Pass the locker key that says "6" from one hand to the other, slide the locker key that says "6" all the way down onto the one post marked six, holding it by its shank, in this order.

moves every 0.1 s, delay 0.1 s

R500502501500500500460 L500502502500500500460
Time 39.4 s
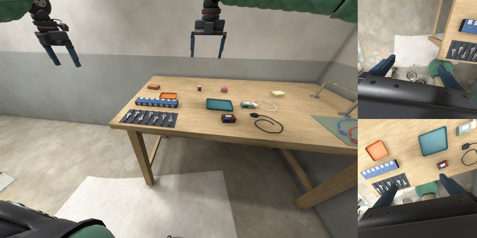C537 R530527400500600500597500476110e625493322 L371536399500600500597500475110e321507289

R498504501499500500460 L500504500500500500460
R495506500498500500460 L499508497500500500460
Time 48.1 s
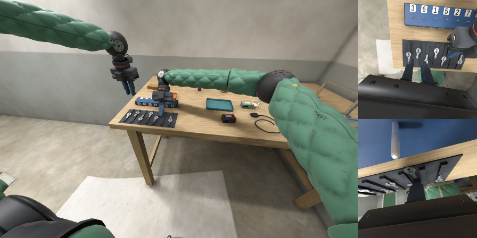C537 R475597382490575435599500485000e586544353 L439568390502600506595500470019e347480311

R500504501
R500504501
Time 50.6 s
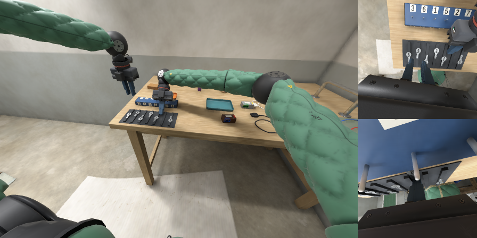C537 R475598386490575435599500485000e583545354 L439568390502600506595500470019e347480311

R501496508
R502499515
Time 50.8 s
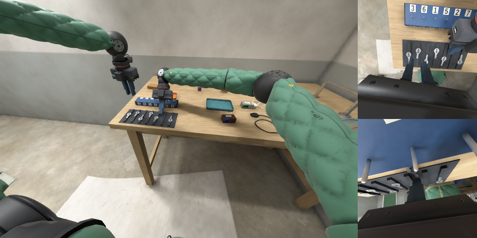C537 R475596387490576435599500485000e584544353 L439568390502600506595500470019e347480311

R502501519
R502502520
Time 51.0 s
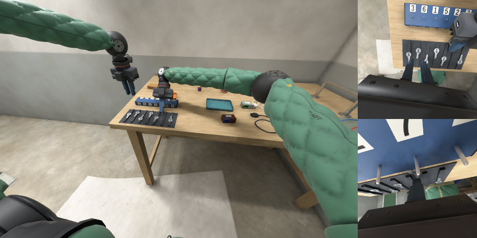C537 R475596391490576435599500485000e582544354 L439568390502600506595500470019e347480311

R502503515499500500500
R501503510e494495501
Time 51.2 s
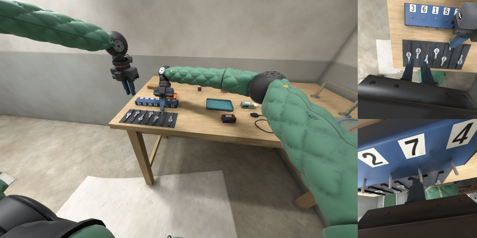C537 R476596394490576435599500485000e580545354 L439568390502600506595500470019e347480311

Re498493500
R500501502
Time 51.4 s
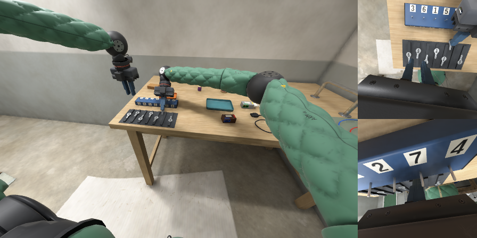C537 R476596396490575435599500485000e578545354 L439568390502600506595500470019e347480310

hold
hold
R500502501500500500529
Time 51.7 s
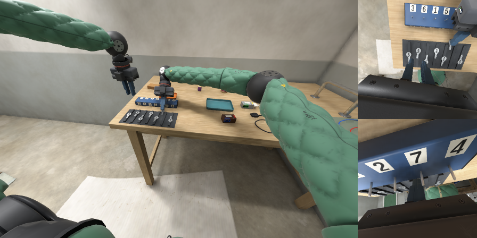C537 R476596396490575435599500485000e578545354 L439568390502600506595500470019e347480311

hold
hold
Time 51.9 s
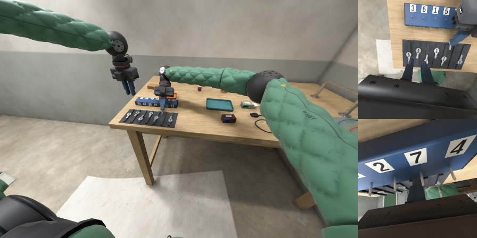C537 R476596396490575435599500485008e578545354 L439568390502600506595500470019e347480311

hold
hold
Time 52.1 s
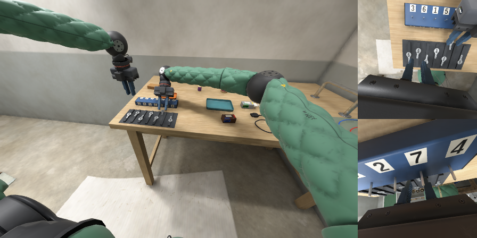C537 R476596396490575435599500485029e578545354 L439568390502600506595500470019e347480311

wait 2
R500503501
R500505501
R500506501
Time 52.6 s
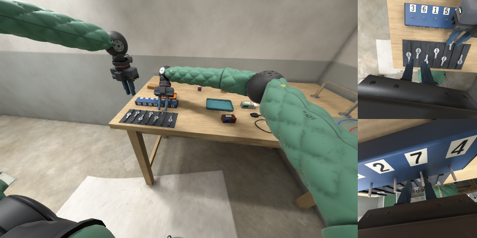C537 R476597396490575435599500485029e578545354 L439568390502600506595500470019e347480311

R500505501
R500505501
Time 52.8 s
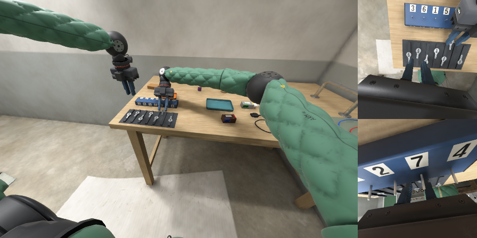C537 R476597396490575435599500485029e578545354 L439568390502600506595500470019e347480311

hold
R500504501
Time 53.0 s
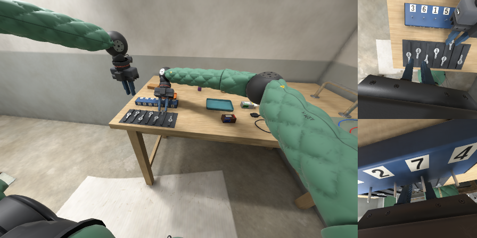C537 R476598396490575435599500485029e578546354 L439568390502600506595500470019e347480311

hold
hold
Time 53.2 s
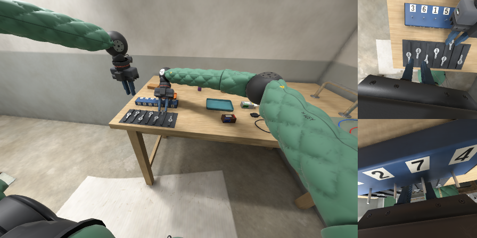C537 R476599396490575435599500485029e578546354 L439568390502600506595500470019e347480311

hold
R501502501500500500471
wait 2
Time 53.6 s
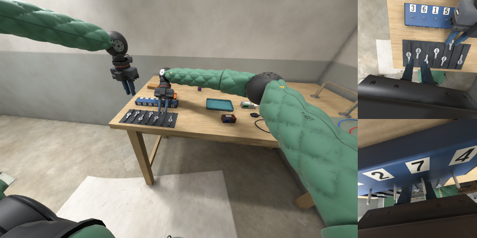C537 R476599396490575435599500485029e578546354 L439568390502600506595500470019e347480311

hold
hold
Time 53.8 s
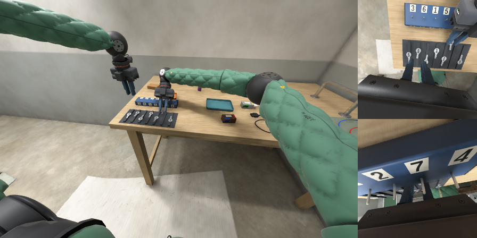C537 R476599396490575435599500485021e578546354 L439568390502600506595500470019e347480311

hold
R500499501 L501502501
R500494501 L503502501
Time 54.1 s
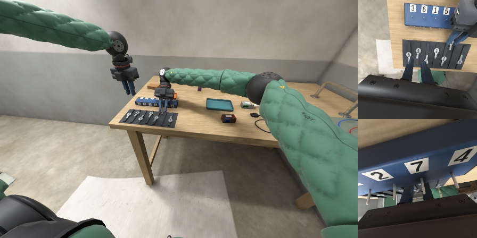C537 R476599396490575435599500485021e578546354 L439568390502600506595500470019e347480311

R499484501 L506503500
R499474501 L509504499501500500500
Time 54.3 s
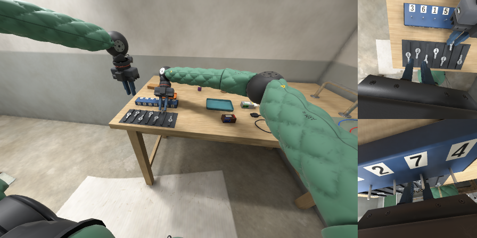C537 R476597396490575435599500485021e578545354 L440568390502600506595500470019e348480311

R492467502499503500500 L514505499502500499500
R479467504498509500500e490480499 L518505499502500499500
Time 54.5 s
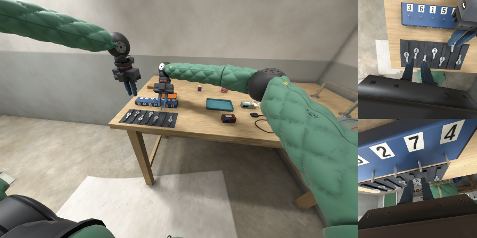C537 R475589396490575435599500484021e578543354 L442569389502600507595500470019e349479312

R468475506498513500500 L519507501
R465488507497515500500 L518509504501500499500
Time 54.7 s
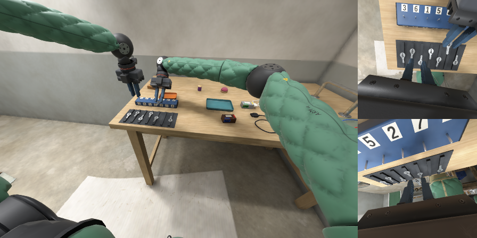C537 R470582397484574435597500476021e576539354 L446570389502600508595500470019e351478313

R468497507497514501500 L516510506
R475500506498511501500 L514509507
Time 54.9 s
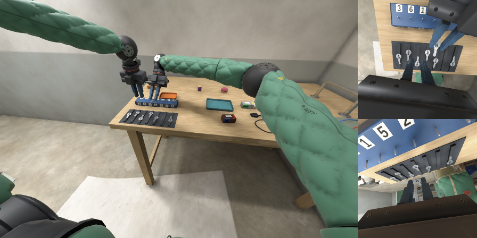C537 R464580398479573435595499468021e572538355 L449572390503600509595500470019e354476316

R483501504499508501500 L510507506
R492501502 L506504504
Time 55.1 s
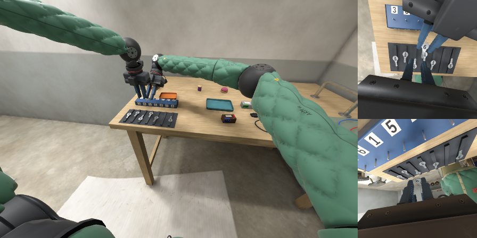C537 R458580399473572436592499460021e569539355 L452573391503600509595500470019e357475318

L503503502
hold
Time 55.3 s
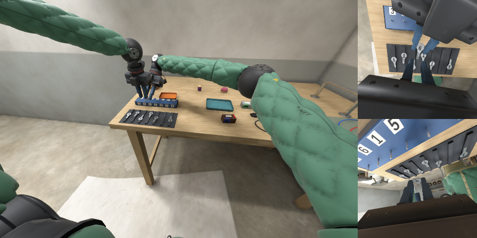C537 R456580399471572437590499457021e568540355 L454574392503600509595500470019e358475320

hold
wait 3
L500502501
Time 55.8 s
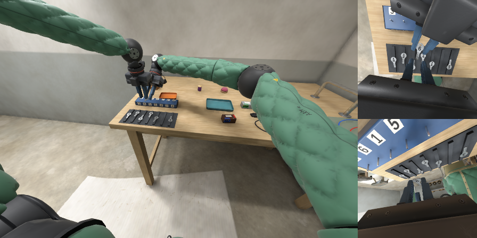C537 R456580399471572437590499457021e568540355 L454574392503600509595500470019e358475320

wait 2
L500506503
L500509504500501501500
